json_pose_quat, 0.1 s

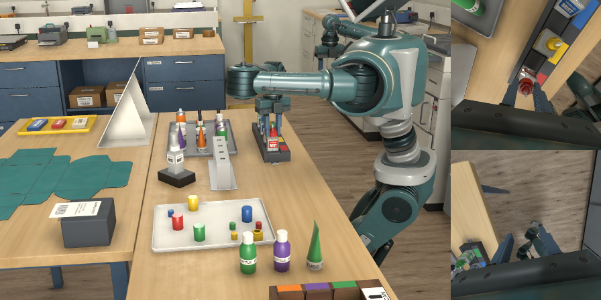R 308 -418 191, 0 0 -100, -82 -58 0, 52. L 355 74 94, 0 0 -100, -69 -72 0, 29. Base. Camera -236 1572 650, 43 -83 -36, -89 -45 -2
{"right": {"position": [0.308, -0.418, 0.191], "rotation": [0.001, -0.888, 0.460, 0.000], "gripper": 0.052}, "left": {"position": [0.355, 0.074, 0.094], "rotation": [0.001, 0.927, -0.374, -0.002], "gripper": 0.029}, "base": [0.000, 0.000, 0.000]}

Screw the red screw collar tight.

{"left": {"position": [0.356, 0.075, 0.094], "rotation": [0.001, 0.910, -0.414, -0.001], "gripper": 0.000}}
